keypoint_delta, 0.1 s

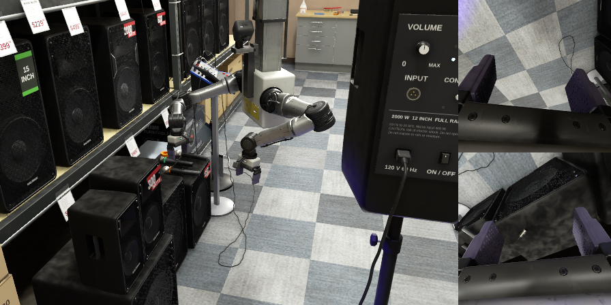R -264 941 2018, 2 100 -8, -56 -5 -83, 94. L 79 936 1755, -7 100 0, -68 -5 73, 94. Base. Camera 1806, 0 42 91, 100 0 0

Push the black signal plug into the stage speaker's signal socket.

R482523534515500481496496496 L500501501 B500500500
